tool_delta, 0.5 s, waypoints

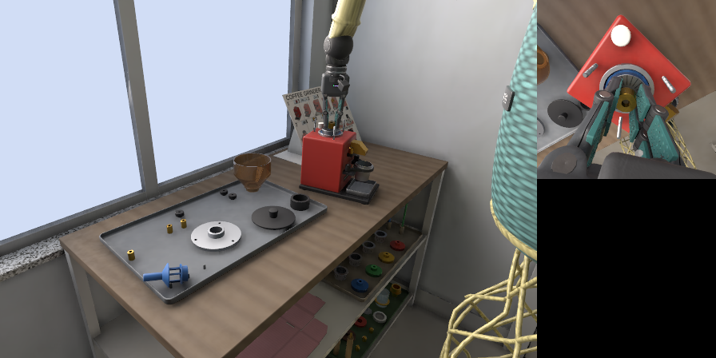R 208 312 1136, -1 100 -1, 100 1 -9, 22. Base. Camera 1327, 0 42 91, 100 -1 0

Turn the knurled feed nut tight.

R500500498499500555515 B500500500
